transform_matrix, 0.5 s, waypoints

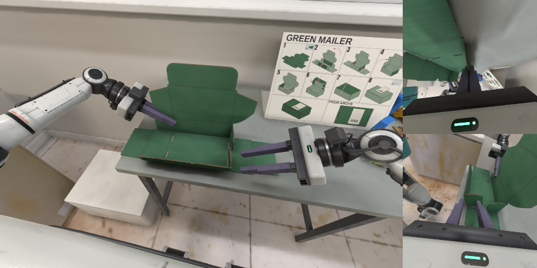R 396 -56 71, 0 85 -53, 99 7 11, 38. L 517 198 57, 4 -85 -53, 100 6 -1, 3. Base. Head 12 50. Camera 145 16 464, 63 14 -76, 21 -98 0
right matrix: -0.135 0.991 -0.002 0.396 0.528 0.073 0.846 -0.056 0.839 0.113 -0.533 0.071; gripper: 0.038
left matrix: -0.041 0.998 0.042 0.517 0.524 0.057 -0.850 0.198 -0.851 -0.013 -0.526 0.057; gripper: 0.003
base: 0.000 0.000 0.000
head: 0.211 0.871

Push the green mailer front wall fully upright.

right matrix: -0.544 0.833 0.098 0.411 0.699 0.386 0.601 -0.064 0.463 0.396 -0.793 0.084
left matrix: -0.041 0.998 0.041 0.517 0.527 0.057 -0.848 0.198 -0.849 -0.013 -0.528 0.054; gripper: 0.000
